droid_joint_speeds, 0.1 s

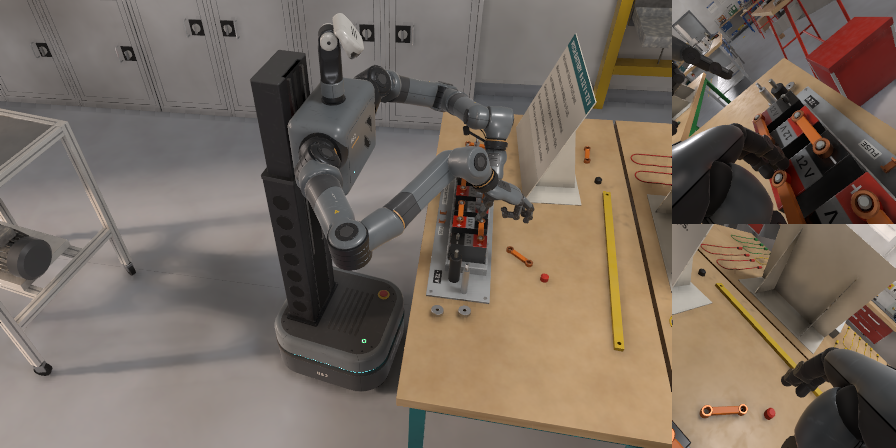R joints 61 70 -50 127 64 -73 51, 558 -120 201, 0 0 -100, 94 34 0, 96, tips 17 -12 122, 29 106 124, 6 107 125, -13 40 67. L joints 41 51 -34 122 83 -76 -17, 485 52 118, 0 0 -100, -14 99 0, 87, tips 16 6 124, 28 -96 125, 6 -98 125, -14 -43 57. Torso joints 581. Base. Camera 624 -1269 1229, -31 66 -68, 93 37 -7

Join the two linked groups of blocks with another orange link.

[0.01, -0.01, 0.00, 0.01, 0.00, -0.01, 0.01, 0.00, 0.000, 0.000, 0.000, 0.000, 0.000, 0.000, 0.000, 0.000, 0.000, 0.000, 0.000, 0.000, 0.02, 0.25, 0.34, 0.14, 0.08, -0.09, 0.44, 0.00, 0.000, 0.012, -0.002, 0.000, -0.024, -0.005, 0.000, -0.012, 0.001, 0.000, 0.001, 0.017, 0.000, 0.000, 0.000, 0.00]
